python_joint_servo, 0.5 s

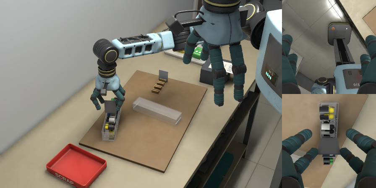R joints 43 46 -35 79 56 -99 38, 529 -367 146, 1 0 -100, 92 -40 1, 53, tips 19 -34 131, 19 35 131, -19 27 131, -19 -27 131. L joints 156 10 -147 48 -23 115 -72, 462 197 634, 0 0 -100, 0 -100 0, 112, tips 19 66 131, 19 -66 131, -19 -66 131, -19 66 131. Torso joints 778. Base. Camera 766 705 1040, -25 -75 -61, -95 32 0
right.servo_j([0.756, 0.796, -0.607, 1.372, 0.976, -1.724, 0.667])
right.gripper.move(0.053)
right.move_thumb(0.019, -0.034, 0.131)
right.move_index(0.019, 0.035, 0.131)
right.move_middle(-0.019, 0.027, 0.131)
right.move_ring(-0.019, -0.027, 0.131)
left.servo_j([2.722, 0.179, -2.558, 0.833, -0.409, 2.000, -1.256])
left.gripper.move(0.112)
left.move_thumb(0.019, 0.066, 0.131)
left.move_index(0.019, -0.066, 0.131)
left.move_middle(-0.019, -0.066, 0.131)
left.move_ring(-0.019, 0.066, 0.131)
torso.move(0.778)
base.move(0.000, 0.000, 0.000)

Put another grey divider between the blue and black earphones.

right.servo_j([0.800, 0.738, -0.635, 1.231, 0.973, -1.730, 0.606])
right.move_index(0.019, 0.034, 0.131)
right.move_middle(-0.019, 0.021, 0.130)
right.move_ring(-0.019, -0.021, 0.130)
left.servo_j([2.720, 0.178, -2.558, 0.830, -0.409, 2.001, -1.257])
base.move(0.000, 0.000, -0.001)
